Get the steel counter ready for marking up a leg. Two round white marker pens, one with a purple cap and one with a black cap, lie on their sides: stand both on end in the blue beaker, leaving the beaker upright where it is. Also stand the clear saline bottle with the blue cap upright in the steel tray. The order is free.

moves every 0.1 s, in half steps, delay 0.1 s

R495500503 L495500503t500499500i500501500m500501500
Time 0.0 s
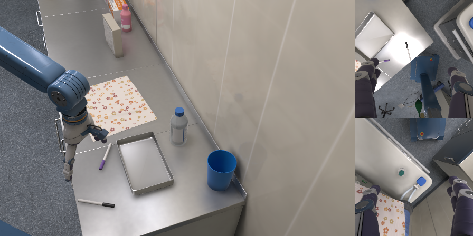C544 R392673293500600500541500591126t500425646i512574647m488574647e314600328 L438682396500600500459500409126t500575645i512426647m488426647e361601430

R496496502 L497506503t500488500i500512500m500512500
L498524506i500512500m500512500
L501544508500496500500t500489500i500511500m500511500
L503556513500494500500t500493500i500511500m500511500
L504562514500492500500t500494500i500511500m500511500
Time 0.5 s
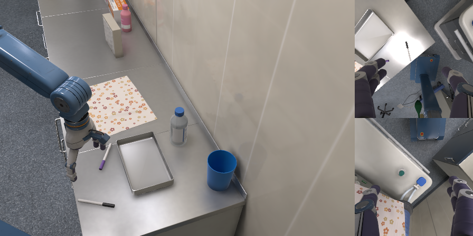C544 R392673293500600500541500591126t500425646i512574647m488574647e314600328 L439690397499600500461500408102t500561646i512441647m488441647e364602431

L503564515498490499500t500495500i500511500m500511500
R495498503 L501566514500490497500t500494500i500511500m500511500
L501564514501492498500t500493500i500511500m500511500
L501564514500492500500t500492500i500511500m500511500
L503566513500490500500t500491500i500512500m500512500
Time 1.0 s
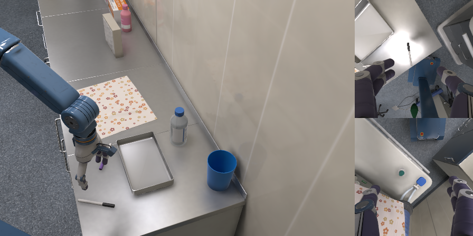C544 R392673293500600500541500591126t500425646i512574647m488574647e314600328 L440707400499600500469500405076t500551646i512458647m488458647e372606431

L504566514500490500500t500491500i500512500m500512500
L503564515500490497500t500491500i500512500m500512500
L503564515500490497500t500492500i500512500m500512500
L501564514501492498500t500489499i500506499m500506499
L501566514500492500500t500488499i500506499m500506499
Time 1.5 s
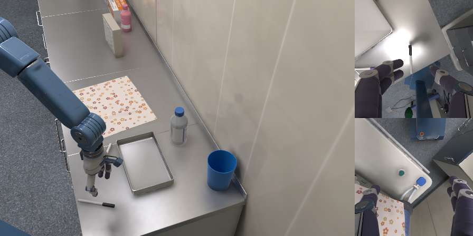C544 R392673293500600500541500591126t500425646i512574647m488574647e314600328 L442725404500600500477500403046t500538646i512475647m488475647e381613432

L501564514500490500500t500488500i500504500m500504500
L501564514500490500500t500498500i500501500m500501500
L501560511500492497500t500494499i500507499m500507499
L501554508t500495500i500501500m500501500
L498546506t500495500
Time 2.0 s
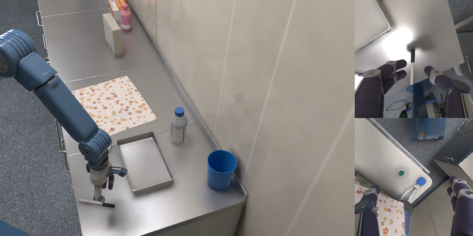C544 R392673293500600500541500591126t500425646i512574647m488574647e314600328 L443742406500600500484500401028t500526645i512480646m488480646e390622431

L496528505500498500500t500498500i500501500m500501500
L496512505t500498500i500499500m500499500
Lt500499500
L497496503
hold
hold
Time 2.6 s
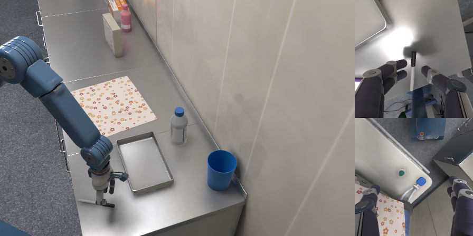C544 R392673293500600500541500591126t500425646i512574647m488574647e314600328 L443746406500600500484500401027t500523645i512479646m488479646e391624430

hold
L496496505
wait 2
L496502505
L496528505
L495556503
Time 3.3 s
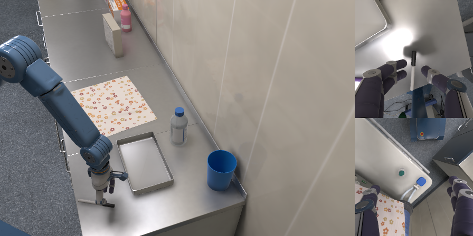C544 R392673293500600500541500591126t500425646i512574647m488574647e314600328 L443746406500600500484500401027t500523645i512479646m488479646e392625430

L495562503
L496550505
L496534505
L496524505
hold
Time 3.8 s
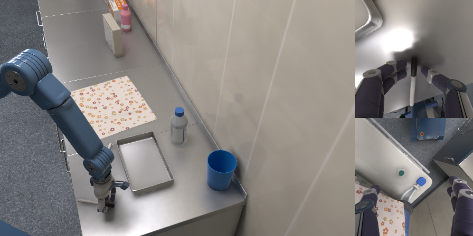C544 R392673293500600500541500591126t500425646i512574647m488574647e314600328 L443759406499600500484500401026t500523645i512479646m488479646e397633428

L496508505
hold
Li500499501m500499501
Lt500496501i500503501m500503501
L496504505i500504501
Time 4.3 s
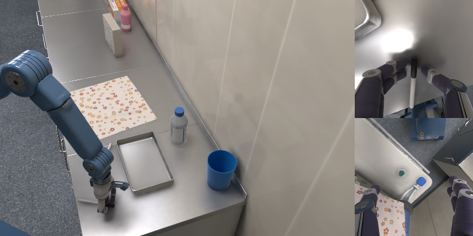C544 R392673293500600500541500591126t500425646i512574647m488574647e314600328 L443759406500600500484500401026t500523645i512479646m488479646e397633428

L497500503t500495500m500504500
L497500503t500494500i500505500m500505500
Lt500494500i500506500m500505500
Lt500494500m500505500
Lt500494500i500505500m500505500
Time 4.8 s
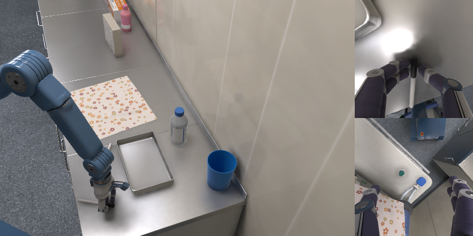C544 R392673293500600500541500591126t500425646i512574647m488574647e314600328 L443759406500600500484500401013t500516646i512485647m488485647e397632428

Lt500494500i500506500m500505500
Lt500497499i500502499m500502499
Lt500492496i500505497m500505497
Lt500488494i500509496m500509496
Lt500486494i500510496m500510496
Lt500487494
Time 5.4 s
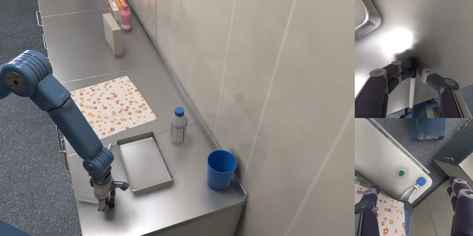C544 R392673293500600500541500591126t500425646i512574647m488574647e314600328 L443759406500600500484499401007t500512645i512488646m488487646e397632428

Li500510496
L496494505
L498472506497498497500
L502446507490496497500
L505434509481490498500
L510436513472486500500
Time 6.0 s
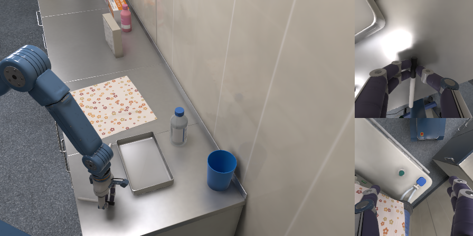C544 R392673293500600500541500591126t500425646i512574647m488574647e314600328 L444752406501600495486495401007t500512645i512488646m488487646e394626435

L516448515466484501500
L519460518464484500500
L517470517466484501500
L517470517467486499500
L519470518466486498500
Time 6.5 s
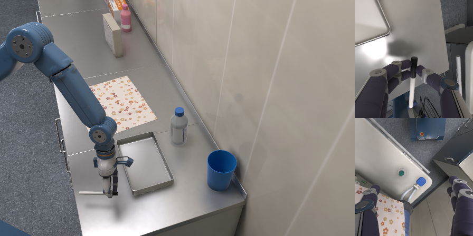C544 R392673293500600500541500591126t500425646i512574647m488574647e314600328 L448741408503594465499465406007t500512645i512488646m488487646e393626459

L521472522465486495500
L524474524467486494500
L530472524468486492500
L535470523468484489500
L541470526470486483500
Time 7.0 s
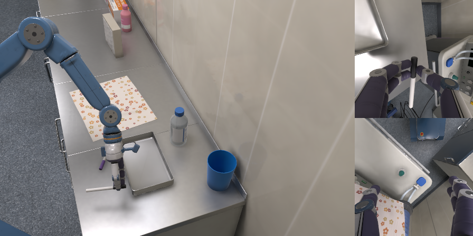C544 R392673293500600500541500591126t500425646i512574647m488574647e314600328 L456734411514578439507438422007t500512645i512488646m488487646e391633478

L544468528474486479500
L549466529477486474500
L553462530483486471500
L559460529488486467500
L560460528492488465500
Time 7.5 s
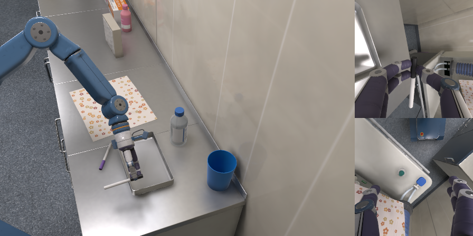C544 R392673293500600500541500591126t500425646i512574647m488574647e314600328 L471726416537558427499422438007t500512645i512488646m488487646e389639487

L561460526498488465500
L560460525505486465500
L560460525509486463500
L557462525513488464500
L557460525516488467500
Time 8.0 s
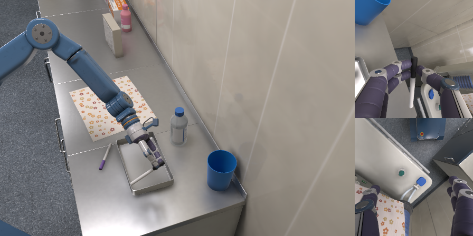C544 R392673293500600500541500591126t500425646i512574647m488574647e314600328 L489716420560544433481426435007t500512645i512488646m488487646e391639484

L555462524521486468500
L552464521522486469500
L551466520524486470500
L551464520525486472500
L548468521526488475500
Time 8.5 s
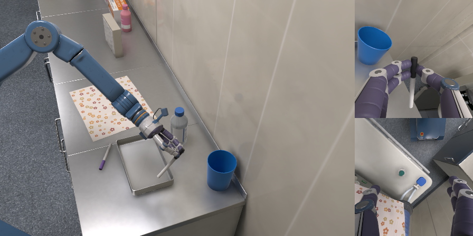C544 R392673293500600500541500591126t500425646i512574647m488574647e314600328 L504707425577536447471446421007t500512645i512488646m488487646e394636476

L546470519527488476500
L546474519529486477500
L546478519529486477500
L547480518530486478500
L547484518532486480500
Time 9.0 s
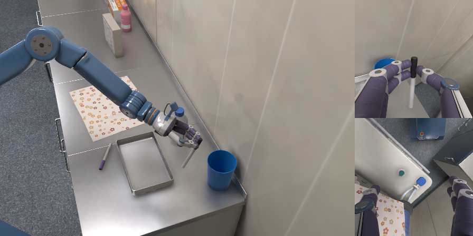C544 R392673293500600500541500591126t500425646i512574647m488574647e314600328 L519701429588530464471474408007t500512645i512488646m488487646e398637465

L550490517532486480500
L553496520531488481500
L555502521528490481500
L552506521525492482500
L526504513516494487500
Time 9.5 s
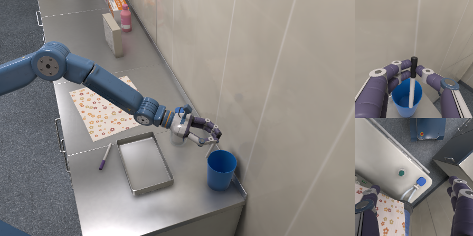C544 R392673293500600500541500591126t500425646i512574647m488574647e314600328 L535700434595522480478504402007t500512645i512488646m488487646e405648454

L501498506
L489494504
hold
hold
hold
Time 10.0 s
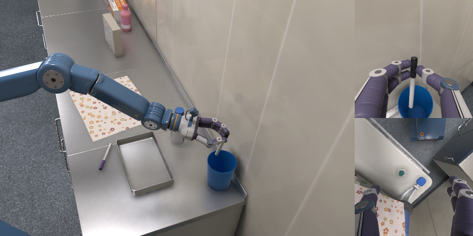C544 R392673293500600500541500591126t500425646i512574647m488574647e314600328 L539700434597519482480509402007t500512645i512488646m488487646e406650452

hold
L487498503
hold
Lt500489495m500510496
hold
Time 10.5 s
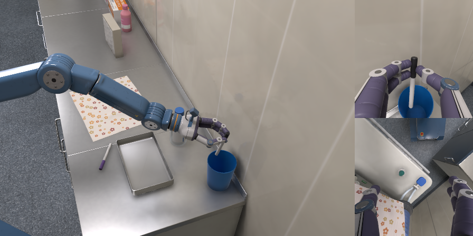C544 R392673293500600500541500591126t500425646i512574647m488574647e314600328 L539701435597519483481509402007t500512645i512488646m488487646e406650452

hold
L486528501
L483558499
L483578499
L486578501
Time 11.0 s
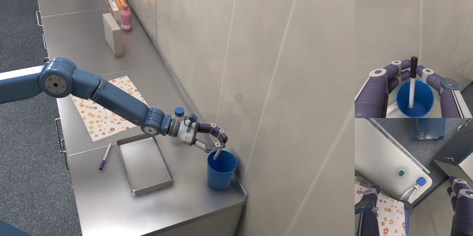C544 R392673293500600500541500591126t500425646i512574647m488574647e314600328 L538711434597519483481509402007t500512645i512488646m488487646e408656451

L487572503
L486562501
L484544500500500500500
L483532502
L485518503
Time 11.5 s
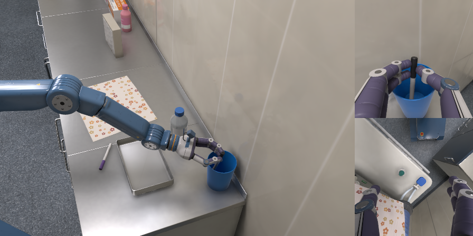C544 R392673293500600500541500591126t500425646i512574647m488574647e314600328 L538726434597519482481509402007t500512645i512488646m488487646e410668448

hold
hold
L482500503
hold
hold
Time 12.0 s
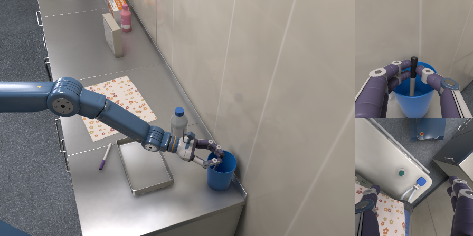C544 R392673293500600500541500591126t500425646i512574647m488574647e314600328 L538727434597519483481509402007t500512645i512488646m488487646e410669448

hold
hold
hold
L483500502
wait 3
L483502502t500494498i500505498m500505498
L483504502t500501500i500501500m500501500
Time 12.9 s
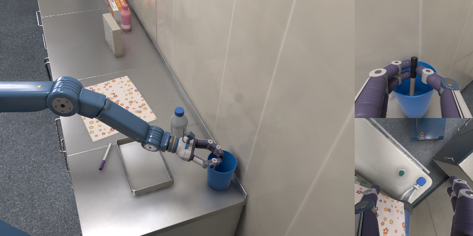C544 R392673293500600500541500591126t500425646i512574647m488574647e314600328 L538727434597519483481509402007t500512645i512488646m488487646e410669448

L485504503t500502500i500498500m500498500
Lt500504500i500496500m500496500
Lt500506500i500493500m500493500
L483502502i500495500m500495500
hold
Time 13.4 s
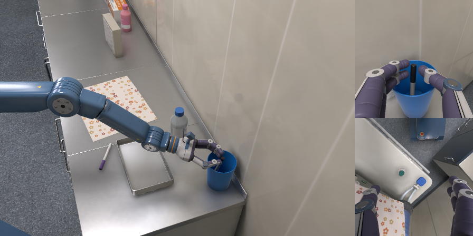C544 R392673293500600500541500591126t500425646i512574647m488574647e314600328 L538727434597519483481509402020t500519646i512482647m488482646e410669448

hold
hold
hold
hold
hold
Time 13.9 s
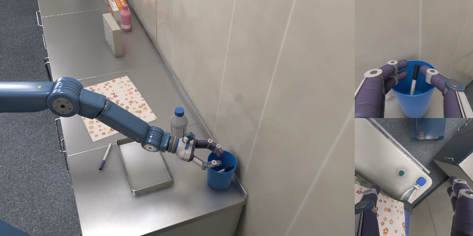C544 R392673293500600500541500591126t500425646i512574647m488574647e314600328 L538727434597519483481509402022t500520646i512481647m488481646e410669448

L475466508t500512500i500488500m500489500
L462440515t500523500i500477500m500477500
L453440524510508500500t500533499i500469500m500469500
L453460526520516501500t500532500i500467500m500467500
L463476524527522499500t500522499
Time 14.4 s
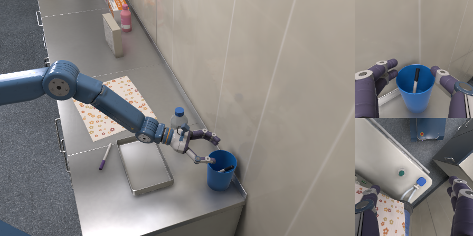C544 R392673293500600500541500591126t500425646i512574647m488574647e314600328 L531718437596521479475515404084t500552646i512451648m488451647e407654456

L474488520529524495500i500487499m500487499
L479496516532524492500
L479496514532522490500
L479494514530522491500
L477494515532522490500
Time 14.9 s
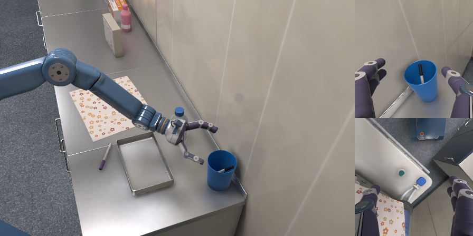C544 R392673293500600500541500591126t500425646i512574647m488574647e314600328 L526717440591522465459541419108t500563645i512438647m488438647e405653464

L479496516532522490500
L479498514532520490500
L480496515532520490500
L480496515530520491500
L479498516532520490500
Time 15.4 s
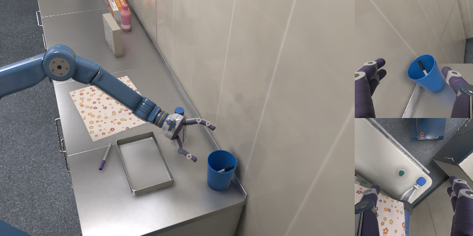C544 R392673293500600500541500591126t500425646i512574647m488574647e314600328 L523717442586526455450566443108t500563645i512438647m488438647e403653470

L480498515532520490500
L480498515532520490500
L482498516532520490500
L483498515532520490500
L483498515532520490500
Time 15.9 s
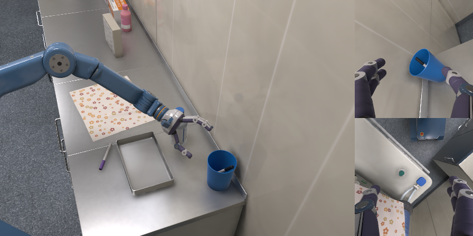C544 R392673293500600500541500591126t500425646i512574647m488574647e314600328 L520718445579531447450582474108t500563645i512438647m488438647e402653474

L480498515532520490500
L480498515530520488500
L480496515532520490500
L483498515532520490500
L483498515532520490500
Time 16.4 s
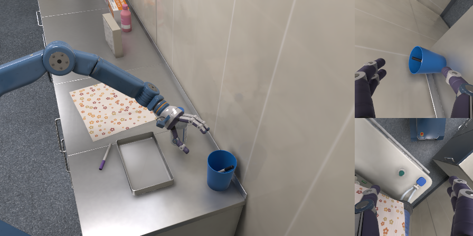C544 R392673293500600500541500591126t500425646i512574647m488574647e314600328 L517718447572539443457590507108t500563645i512438647m488438647e401653476

L480500515532520490500
L480498515530520491500
L482496516532520492500
L483496515533520491500
L482496513530520491500
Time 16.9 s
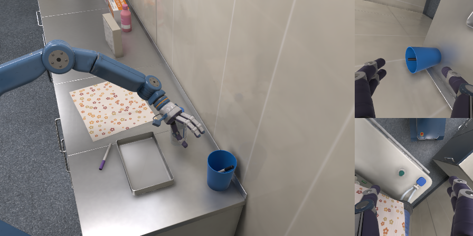C544 R392673293500600500541500591126t500425646i512574647m488574647e314600328 L514719449564550442469586540108t500563645i512438647m488438647e400652477

L482498513532522492500
L482498513532522492500
L480498512532522492500
L480496515532520492500
L480496515532520492500
